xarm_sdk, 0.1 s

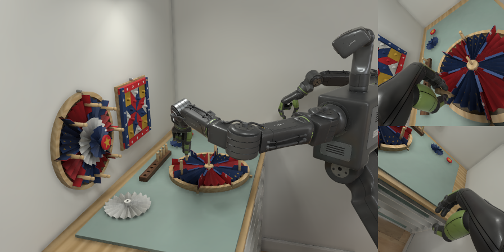R 420 -222 1006, 1 0 -100, 87 50 1, 22, tips 15 28 124, 24 66 126, 6 65 125, -10 40 66, -21 39 60. L 474 421 1004, 2 1 -100, -76 65 0, 4, tips 15 -36 123, 24 -55 125, 6 -55 125, -10 -43 56, -22 -42 51. Base. Camera -429 1214 1511, 71 -63 -32, -68 -74 -3
right.set_servo_cartesian([419.8, -222.0, 1006.4, 179.5, 0.6, 119.9])
right.set_gripper_position(196)
right.move_thumb(14.6, 28.3, 124.4)
right.move_index(23.9, 65.6, 125.8)
right.move_middle(6.2, 65.4, 125.3)
right.move_ring(-10.0, 40.1, 65.9)
right.move_little(-21.5, 38.7, 59.6)
left.set_servo_cartesian([473.9, 421.2, 1003.9, -179.8, 1.2, -130.6])
left.set_gripper_position(35)
left.move_thumb(15.0, -36.1, 123.4)
left.move_index(23.5, -54.8, 125.2)
left.move_middle(6.0, -55.3, 125.1)
left.move_ring(-10.2, -42.7, 55.8)
left.move_little(-21.8, -41.7, 50.8)
base.move(0.0, 0.0, 0.0)

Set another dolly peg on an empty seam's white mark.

right.set_servo_cartesian([419.9, -222.0, 1006.4, 179.5, 0.6, 119.9])
right.set_gripper_position(199)
right.move_thumb(14.8, 27.8, 124.4)
right.move_index(23.8, 65.7, 125.8)
right.move_middle(6.2, 65.0, 125.2)
right.move_ring(-10.0, 40.2, 65.9)
right.move_little(-21.2, 38.7, 59.6)
left.set_servo_cartesian([433.7, 391.2, 998.7, -180.0, 0.7, -147.1])
left.set_gripper_position(0)
left.move_thumb(16.7, -47.5, 119.5)
left.move_index(21.9, -47.8, 122.5)
left.move_middle(5.7, -49.5, 122.4)
left.move_ring(-10.5, -43.2, 55.6)
left.move_little(-21.3, -41.3, 51.1)
base.move(0.0, -0.1, 0.0)
